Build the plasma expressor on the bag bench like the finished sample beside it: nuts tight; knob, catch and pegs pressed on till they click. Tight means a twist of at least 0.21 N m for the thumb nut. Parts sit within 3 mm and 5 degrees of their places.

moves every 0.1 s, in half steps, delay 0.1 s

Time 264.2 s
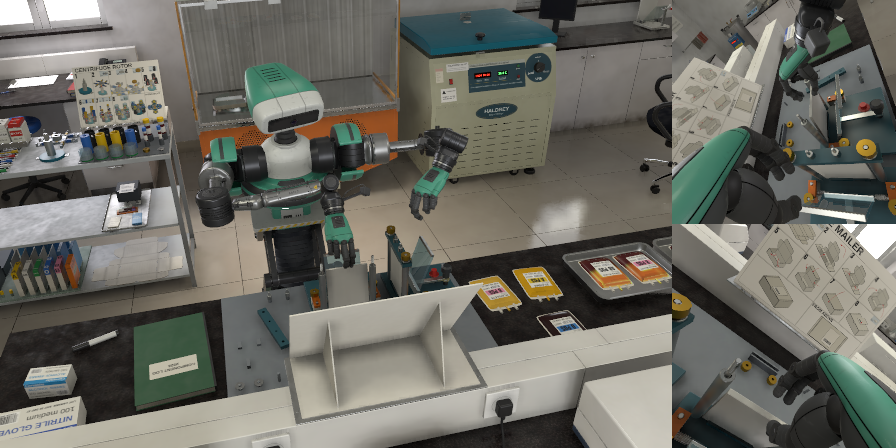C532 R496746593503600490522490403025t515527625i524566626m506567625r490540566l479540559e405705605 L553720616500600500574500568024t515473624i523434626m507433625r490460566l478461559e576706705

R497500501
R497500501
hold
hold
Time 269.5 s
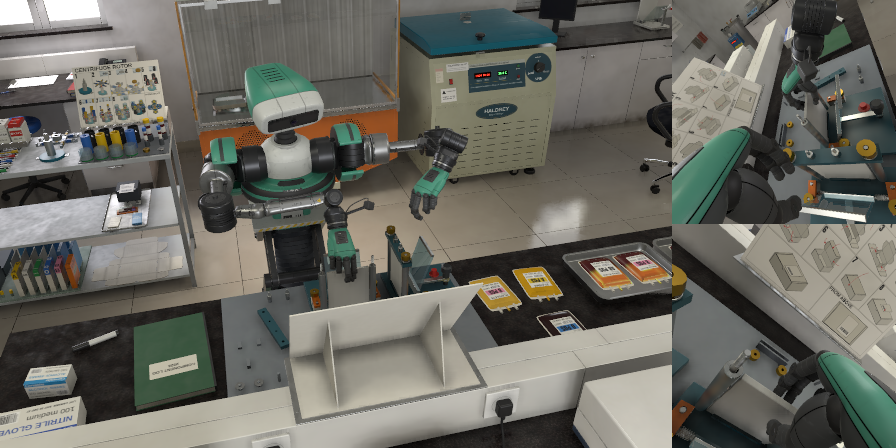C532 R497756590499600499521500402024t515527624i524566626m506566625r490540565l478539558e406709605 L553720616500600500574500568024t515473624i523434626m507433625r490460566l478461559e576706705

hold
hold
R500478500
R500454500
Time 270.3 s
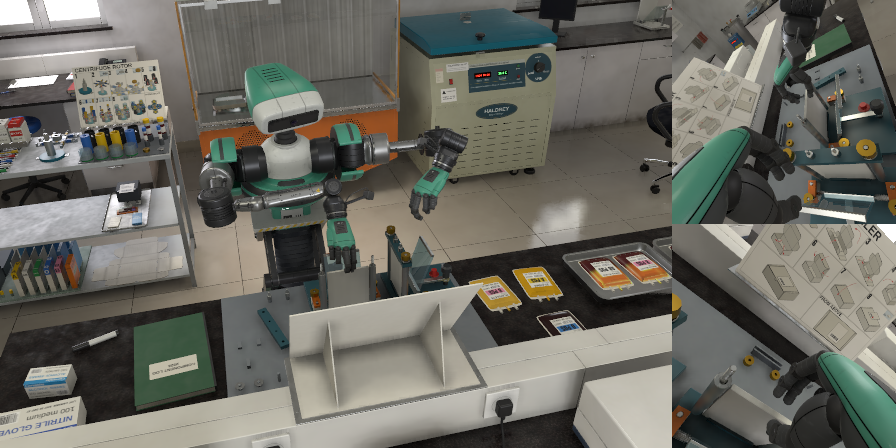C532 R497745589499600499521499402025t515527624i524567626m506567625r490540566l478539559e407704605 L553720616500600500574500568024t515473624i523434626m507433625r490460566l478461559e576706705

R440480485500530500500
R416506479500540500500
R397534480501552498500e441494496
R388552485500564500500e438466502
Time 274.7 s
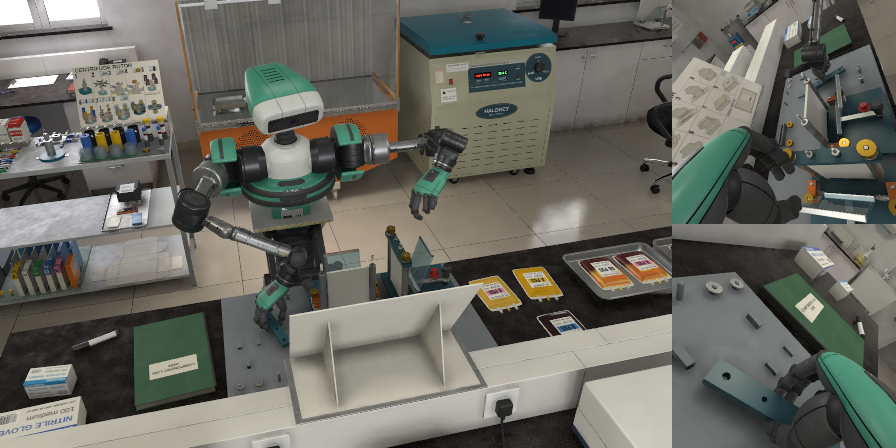C532 R441789576500600500412500452023t515527624i524564626m506565625r490540561l479539555e387707605 L553720616500600500574500568024t515473624i523434626m507433625r490460566l478461559e576706705

R538408501500472500500r500501497l500501498e502446505
R551396502500462500500e510440507
R563390504500454500500
R569388502498448499500m500492497r499501499l500501498
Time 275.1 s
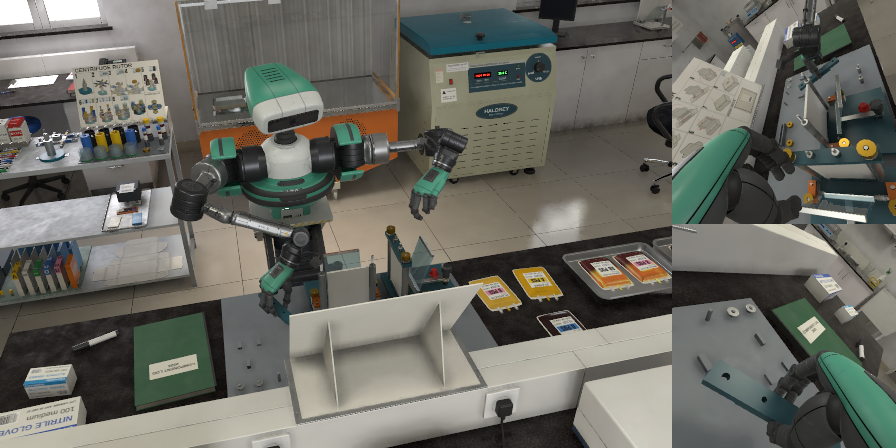C532 R447772576500600500423500437023t514527624i524564626m506565625r491541558l479541553e388698606 L552720616500600501574500568024t515473624i523434626m507433625r490460566l478461559e576706705

R572390504499444497500
R574394505499440497500e509452514
R579396509499438497500r500501499e511454514
R583402514498436499500e516462513
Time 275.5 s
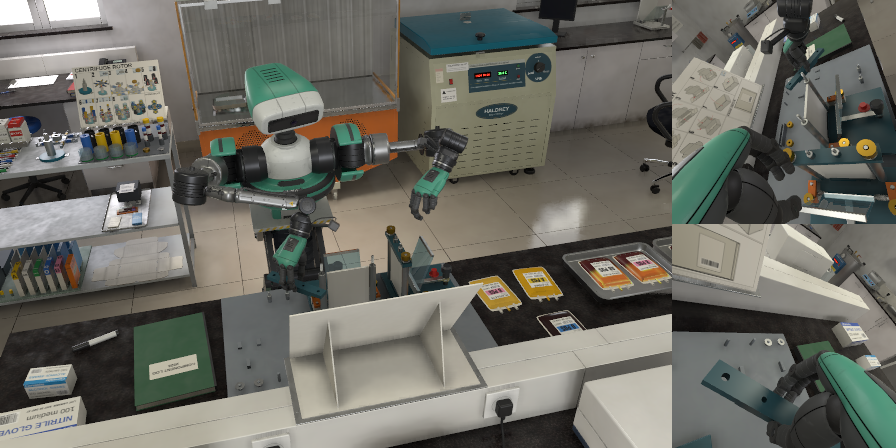C532 R462750576501600500451500413023t514527624i524564626m507565625r490542557l478541551e390688608 L553720616500600500574500568024t515473624i523434626m507433625r490460566l478461559e576706705

R593418526498438499500e528470510
R598436537501440498500e538478509
R599460544501446498500e545490505
R591482545501454498500e546502502
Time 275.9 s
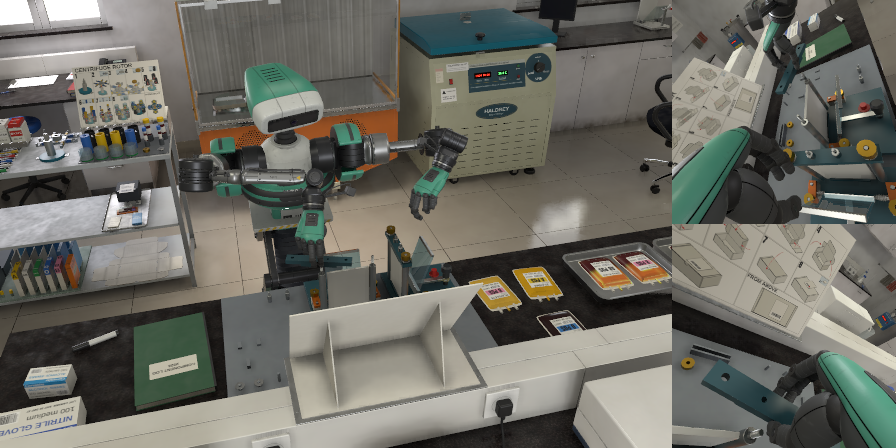C532 R480734581502600500492500400023t514527624i524564626m507565625r490542556l478542551e395681610 L552720616500600500574500568024t515473624i523434626m507433625r490460566l478461559e576706705

R574506536499464497500e538506500
R551522527499474497500
R526532516499486497500
R510532507
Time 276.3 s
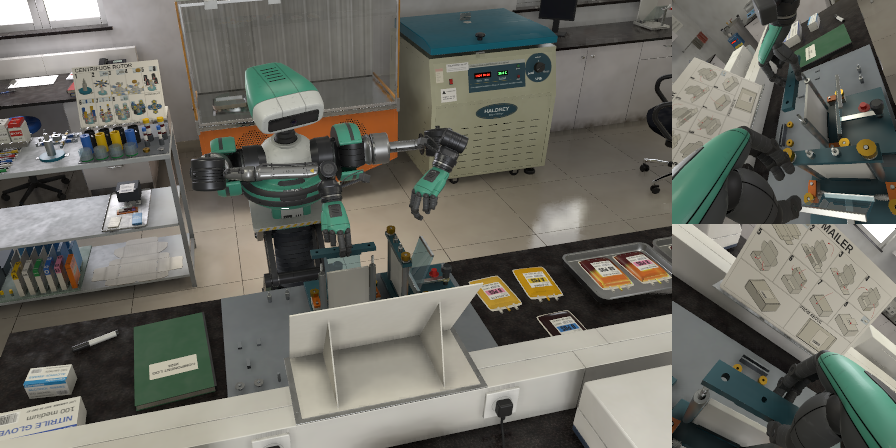C532 R495733588502600500519500402023t514527624i524564626m507565625r490542556l478542551e403682610 L553720616500600500574500568024t515473624i523434626m507433625r490460566l478461559e576705705

R502520501
L500498500
R500498500500500500500t504522494r500501500
hold
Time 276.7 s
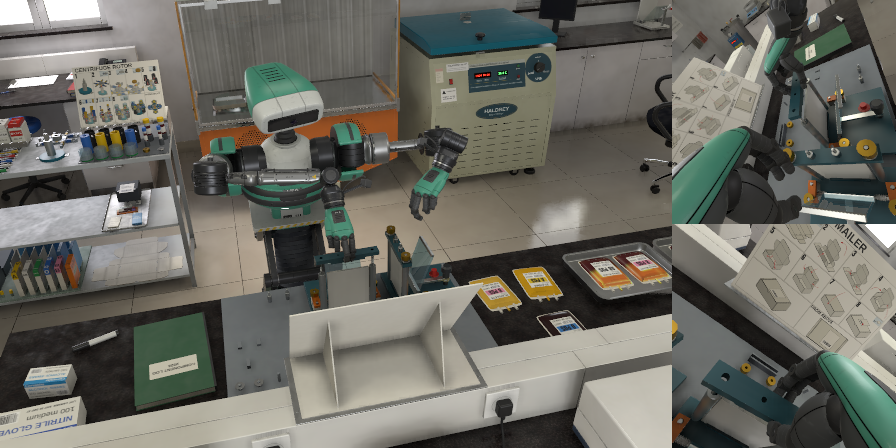C532 R497738589503600500521500402023t514527624i524564626m507565625r490542556l478542551e404684610 L553720616500600501574500568024t515473624i523434626m507433625r490460566l478461559e576706705

hold
R497502501502502496500
R497504501502506492500
R497506501
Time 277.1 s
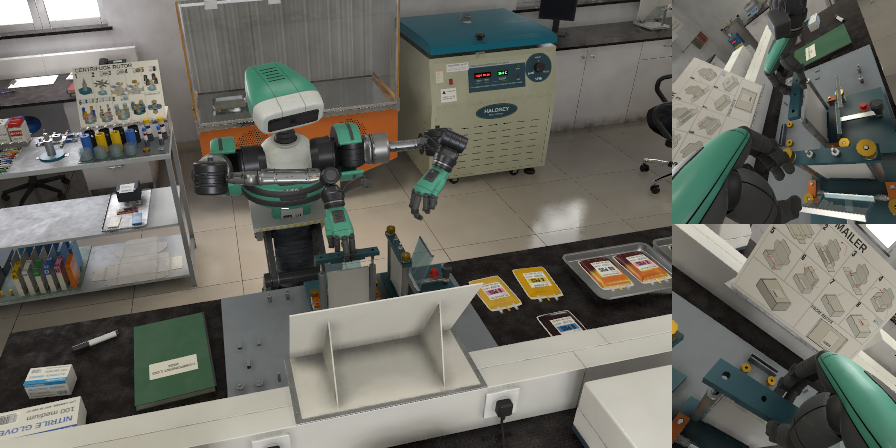C532 R497738589504600501521500402023t515527625i524564626m507565625r490543556l478542551e404684609 L553720616500600500574500568024t515473624i523434626m507433625r490460566l478461559e576705705

R500506500
R500508500
R500508500501500503500
R500506500500500504500
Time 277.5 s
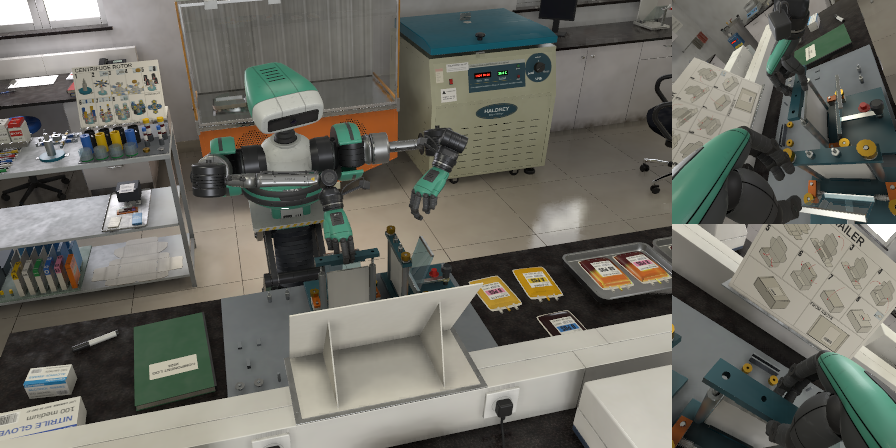C532 R497740589507600501519500402023t515527625i524564626m507565625r490543556l478542551e403685609 L553720616500600500574500568024t515473624i523434626m507433625r490460566l478461559e576705705

R500504500500500504500
R501502503
R499500502499500502500
hold
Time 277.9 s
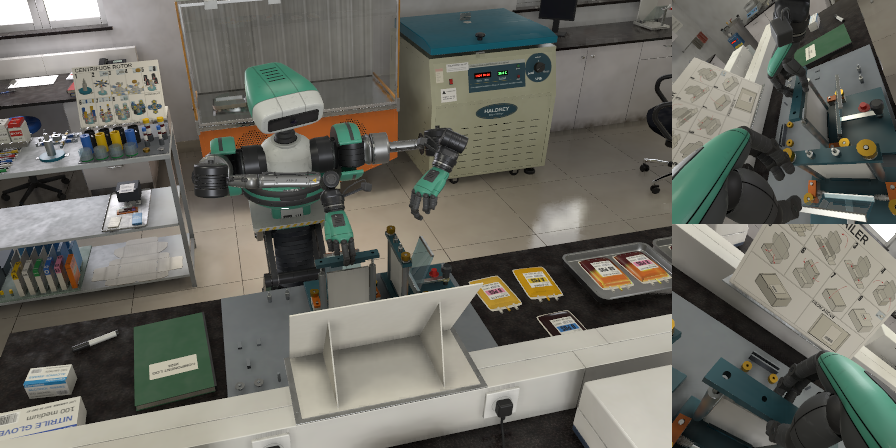C532 R497741589504600501519500402023t515527625i524564626m507565625r490543556l478542551e404686609 L553720616500600500574500568024t515473624i523434626m507433625r490460566l478461559e576705705

hold
hold
R500514500
R499530502
R499540502
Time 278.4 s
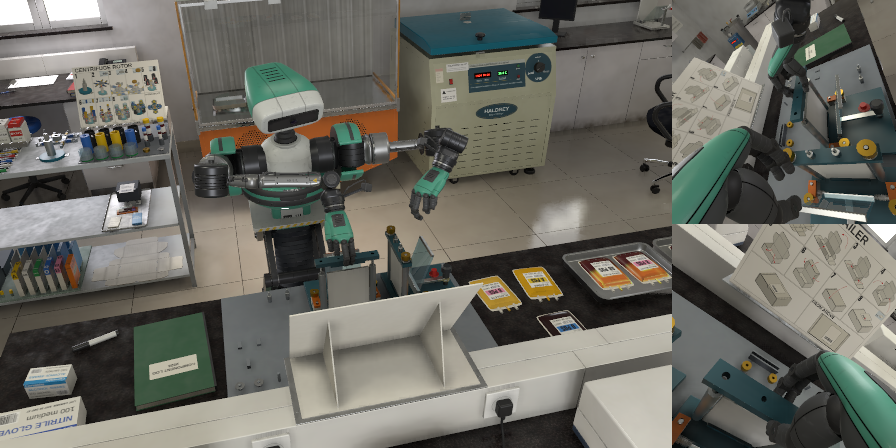C532 R497742589504600501519500402023t515527625i524564626m507565625r490543556l478542551e404686609 L553720616500600500574500568024t515473624i523434626m507433625r490460566l478461559e576705705

R500532500
R500520500e502504496
R497508501e499498502
Re499494502
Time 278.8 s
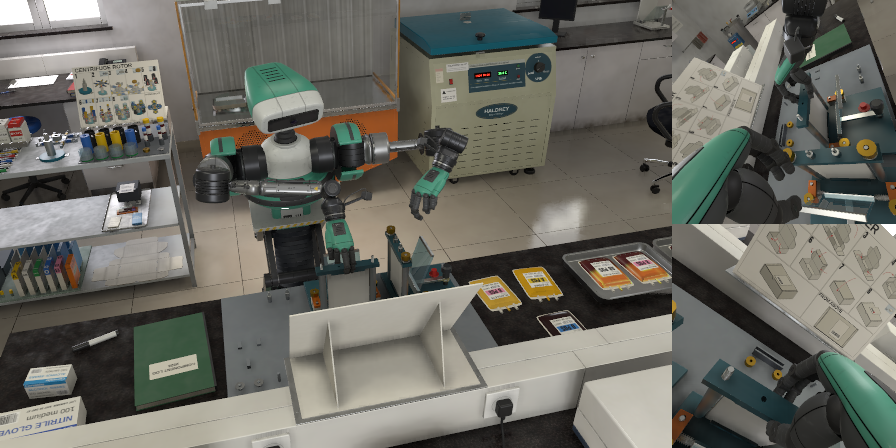C532 R497749589503600501519500402023t515527625i524564626m507565625r490543556l478542551e405689608 L553720616500600500574500568024t515473624i523434626m507433625r490460566l478461559e576705705

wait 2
Rt501511497i499493498m499495498
Rt499500500i500499500m500499500
Rt500499500i500501500m500501500
Rt500499500i500502500m500502500
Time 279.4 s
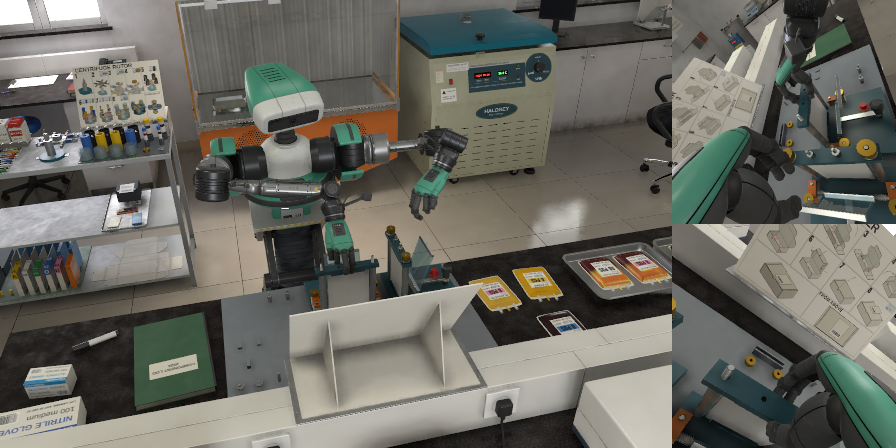C532 R496749589504600501519500402024t515526625i524565626m506566625r490543556l478542551e405688608 L553720616500600500574500568024t515473624i523434626m507433625r490460566l478461559e576706705

R499500502t500499500i500503500m500503500
Rt500498500i500503500m500503500
Rt500494500i500508500m500506500r500498503l500499503
Rt500496500i500506499m500504500r500497504
Rr500498506l501498506
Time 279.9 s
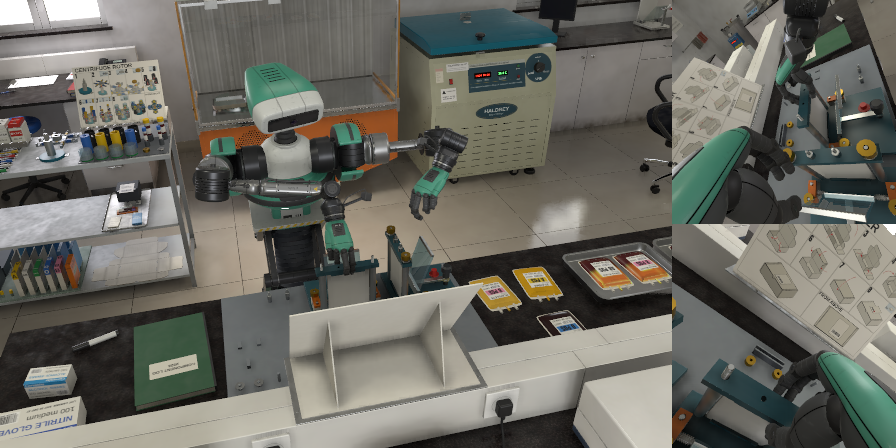C532 R496749589504600501519500402032t515523625i524570626m507570625r490543557l478541551e405688608 L553720616500600500574500568024t515473624i523434626m507433625r490460566l478461559e576706705

R500498500i500500499r500500504l500499504
R500482500r500500503l500500502 L515500510
R498460499t500501500i500498500m500499500r500500502l500500502 L535500520
R491450486i500499500r500500502 L559498533
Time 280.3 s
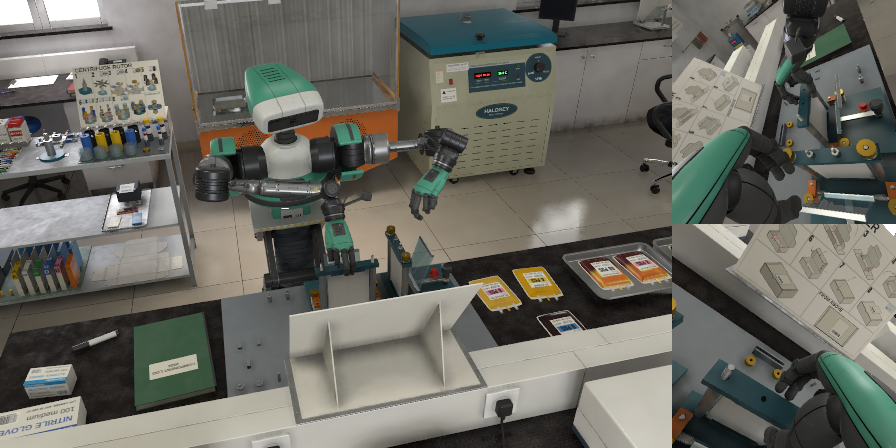C532 R496748589503600501519500402038t515520625i524573625m506573625r490541563l478540557e405688608 L553720616500600500574500568024t515473624i523434626m507433625r490460566l478461559e576706705

R479456471r500500502 L573498542
R462476447r500500502l500500502 L583498548
R449496429 L587500550
R435520412l501500501e442512495 L582500545
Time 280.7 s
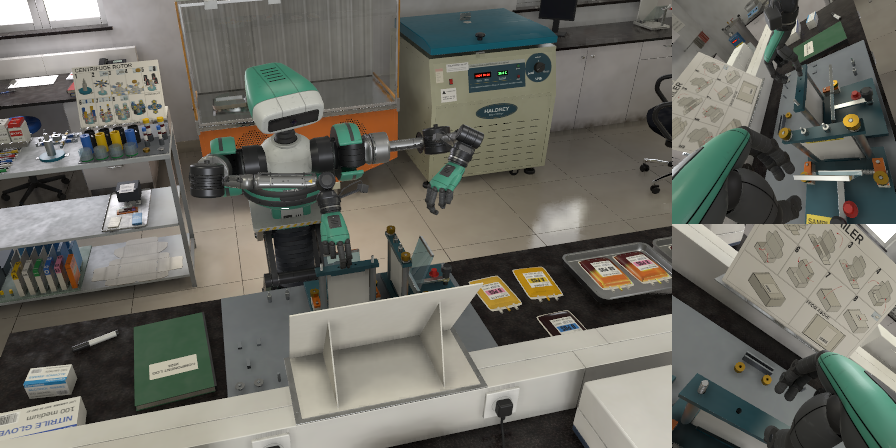C532 R493739584504600501519500402036t515521625i524572625m506572625r490540565l478539558e400686609 L567720624499600500574500568024t515473624i523434626m507433625r490460566l478461559e576707711

R425536405499498502500 L572500540
R418546406 L554498530
R416552411499498502500 L540498523
R414556415 L522498514
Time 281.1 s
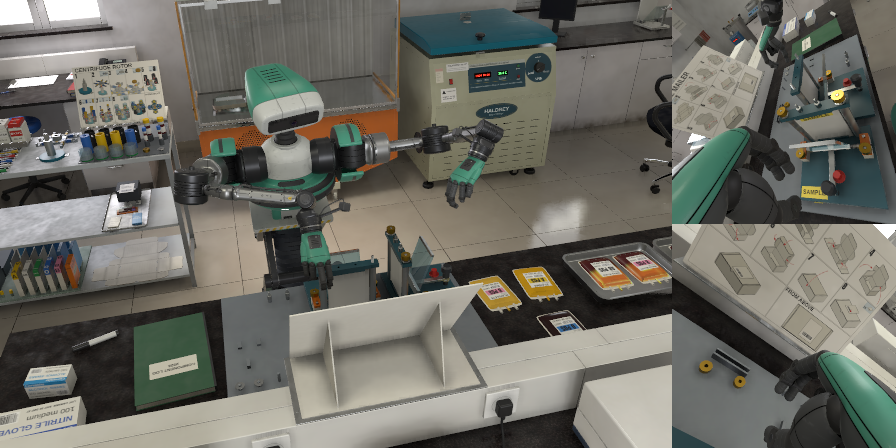C532 R479745566503600501520500402036t515521625i524572625m506572625r490540566l479539559e388690607 L582720632499600500574501568024t515473624i523434626m507433625r490460566l478461559e575708714

R414558415e450534501
R415560415499500502500e455532504
R416560418499498502500e464528504
R416564418
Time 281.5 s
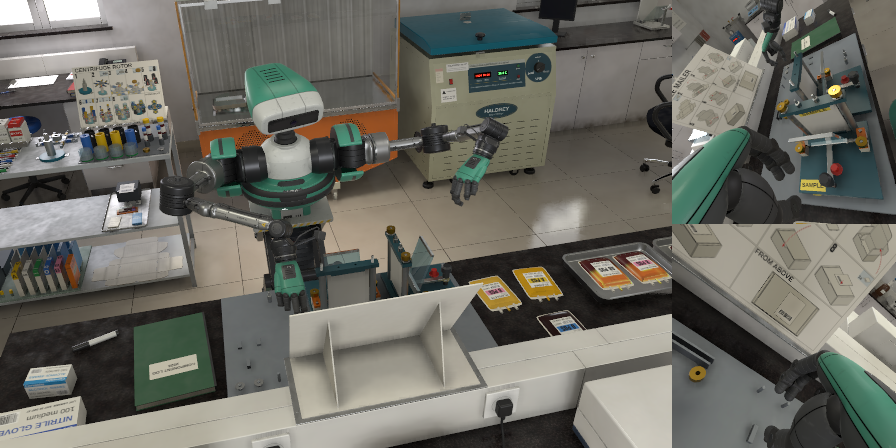C532 R462757549502600501520500402036t515521625i524572625m506572625r490540566l479539559e378697607 L584720634500600500574500568024t515473624i523434626m507433625r490460566l478461559e575707715

R416564418
R421570423499500502500
R429570429
R444570444
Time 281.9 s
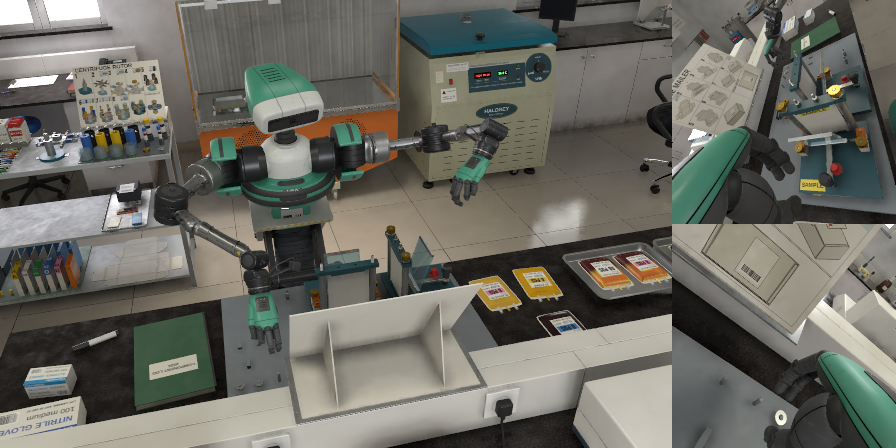C532 R445770533501600501521501402036t515521625i524572625m506572625r490540566l479539559e373705608 L584720634500600500574500568024t515473624i523434626m507433625r490460566l478461559e575707715

R458566460497500501500e506530497
R477556479e508522497
R489544490e508518497
R499526497
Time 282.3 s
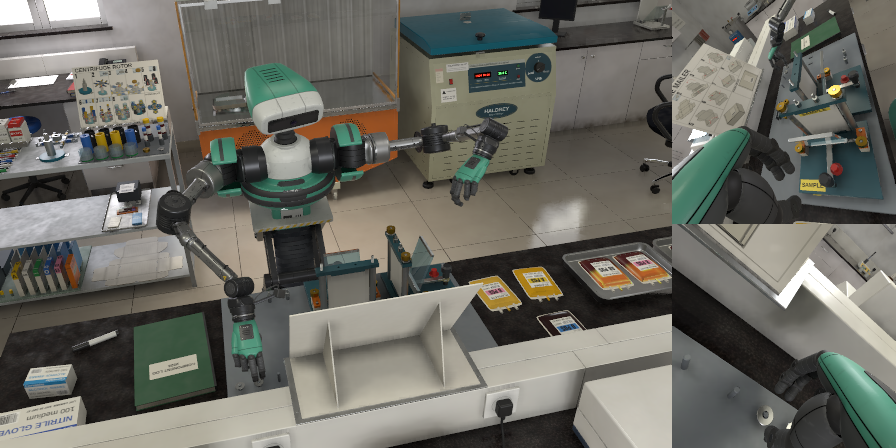C532 R436783524500600500522500402036t515521625i524572625m506572625r490540566l479539559e374711607 L584720633500600500574500568024t515473624i523434626m507433625r490460566l478461559e575707715

R500510500500500500500
R502500501
hold
hold
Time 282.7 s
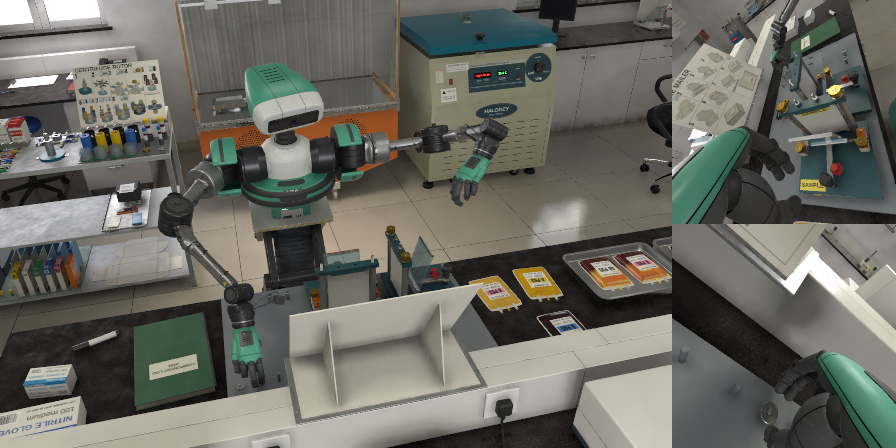C532 R436787524500600500522500402036t515521625i524572625m506572625r490540566l479539559e375713607 L584720634500600500574500568024t515473624i523434626m507433625r490460566l478461559e575707715

R500512500
R500524500
R500530500
R500524500498500499500t500505500i500497500m500497500
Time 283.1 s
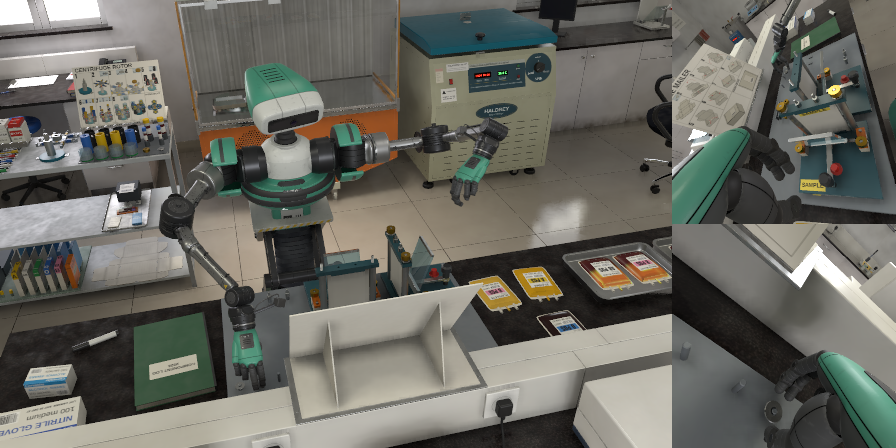C532 R436790524500600500522500402036t515521625i524572625m506572625r490540566l479539559e375714607 L584720634500600500574500568024t515473624i523434626m507433625r490460566l478461559e575707715

R500514500t500507500i500495500m500495500
Rt500507499m500495500 L499500502
Rt500507499i500495500m500495500
Rt500505500i500495500m500495500
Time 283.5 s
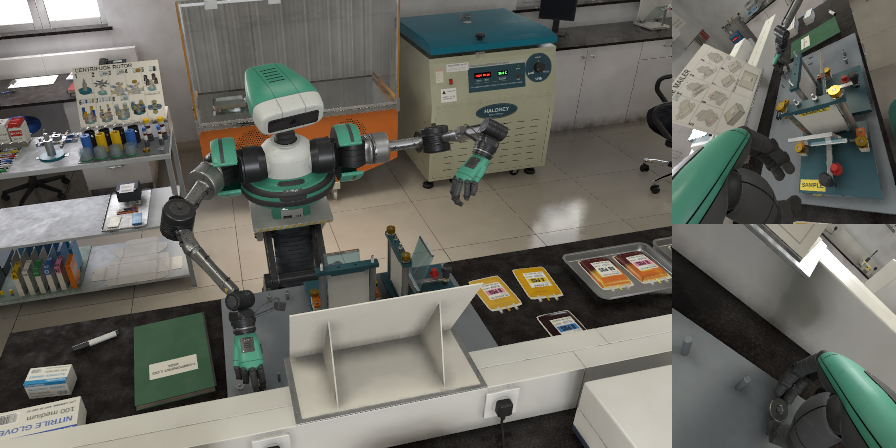C532 R436792524501600500522500402024t515528625i524567625m506567625r490540566l479539559e376716607 L584720634500600500574500568024t515473624i523434626m507433625r490460566l478461559e575707715

Rt500499500i500495500m500495500
Ri500495500m500499500
Rt501504499i499499500m500498499
Rt501511497i499499499m500497498r500500498l500500498
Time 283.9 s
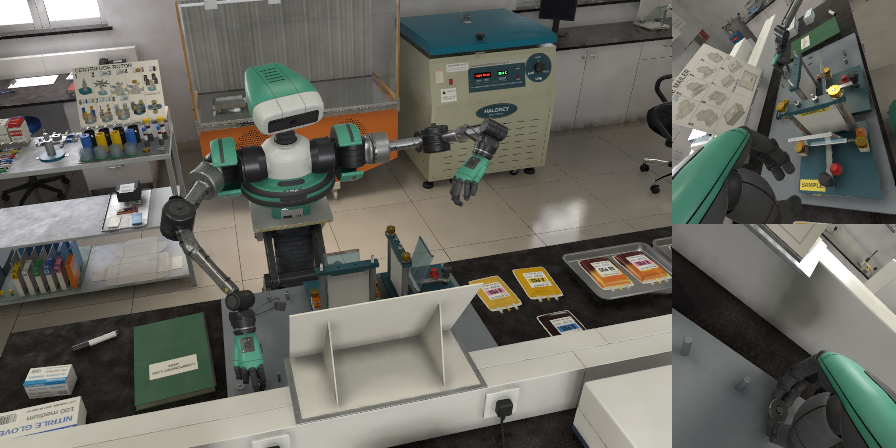C532 R436792524501600500522499402021t515527625i524562626m506563626r490540566l479539559e376716607 L584720634500600500574500568024t515473624i523434626m507433625r490460566l478461559e575707715

Rt501510498r500500497
R500498500t500506499l500500497
R502484501i500497499r500500497
R504464505r500500497l500500498
